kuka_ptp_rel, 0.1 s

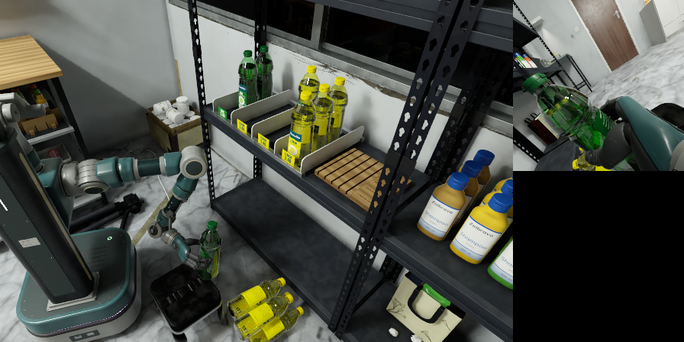R joints 26 95 -125 129 -137 98 104, -132 -509 338, -20 -93 -31, -98 17 11, 64, tips 12 9 124, 20 87 125, 3 89 126, -13 90 121, -27 88 110. Torso joints 138. Base. Camera -889 -469 1360, 74 -22 -64, -27 -96 1

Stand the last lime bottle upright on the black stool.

PTP_REL {A1 -1.40, A2 -3.30, A3 -1.07, A4 1.25, A5 0.71, A6 1.79, A7 6.96}
GRIP(49.0)
